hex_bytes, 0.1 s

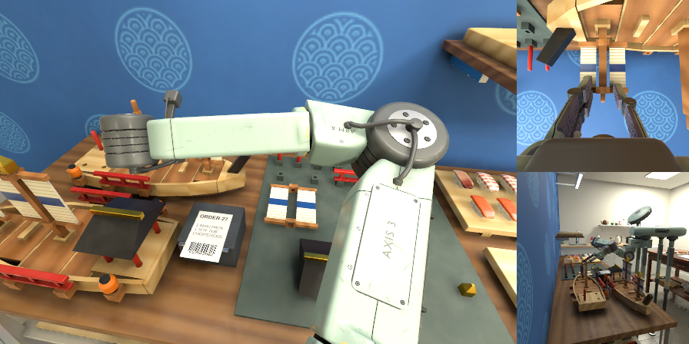R -142 311 499, 14 50 85, -99 0 16, 35. Base. Head 29 40. Camera 498, 0 65 76, 100 0 0

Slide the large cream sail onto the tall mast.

8008027B4800800800B4E800800800800800
